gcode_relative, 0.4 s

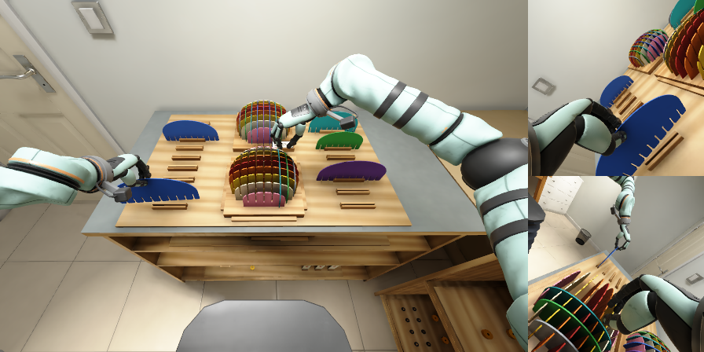R 518 -53 1024, -2 13 -99, -3 99 13, 10, tips 12 28 104, 17 51 105, 3 51 105. L 418 295 994, 12 0 -99, -99 0 -12, 0, tips 15 -37 101, 19 -46 104, 5 -45 101. Base. Head 0 45. Camera 136 2 1370, 62 0 -78, 0 -100 0

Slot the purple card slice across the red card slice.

T1 G91 G1 X0.6 Y-60.6 Z5.4 A-0.2 B-0.2 C-24.8 S10.3
T2 G91 G1 X9.7 Y-33.2 Z83.2 A-0.5 B-0.1 C-12.8 S0.0
